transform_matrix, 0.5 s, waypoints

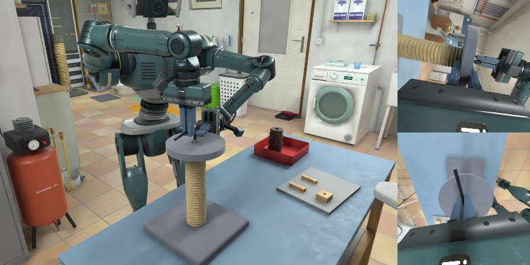R 605 -146 325, 0 1 -100, -85 -53 -1, 5. L 556 -82 273, 65 -76 0, 0 0 100, 18. Base. Camera 1215 -468 587, -81 46 -36, 50 86 -1
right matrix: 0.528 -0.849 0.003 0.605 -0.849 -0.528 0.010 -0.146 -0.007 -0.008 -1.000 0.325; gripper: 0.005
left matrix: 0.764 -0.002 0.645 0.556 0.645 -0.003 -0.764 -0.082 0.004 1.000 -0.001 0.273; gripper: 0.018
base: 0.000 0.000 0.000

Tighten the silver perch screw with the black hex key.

right matrix: 0.528 -0.849 0.003 0.605 -0.849 -0.528 0.009 -0.146 -0.006 -0.008 -1.000 0.320; gripper: 0.000
left matrix: 0.761 -0.007 0.649 0.555 0.649 0.002 -0.761 -0.082 0.004 1.000 0.006 0.273; gripper: 0.000
